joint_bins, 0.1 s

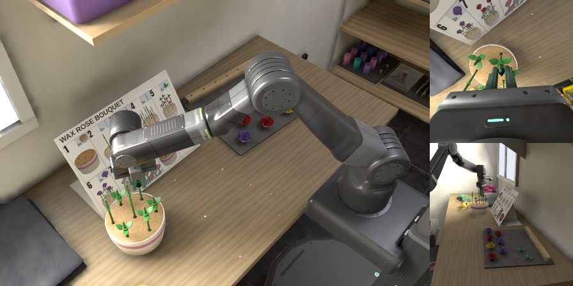R joints -52 54 54 0 71 80, 513 469 1010, 0 0 -100, -48 -88 0, 15. Torso joints 525. Base. Camera -121 824 1988, 45 -47 -76, -72 -69 0

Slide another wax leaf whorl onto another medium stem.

128 128 129 128 127 128 30 128 128 128 128
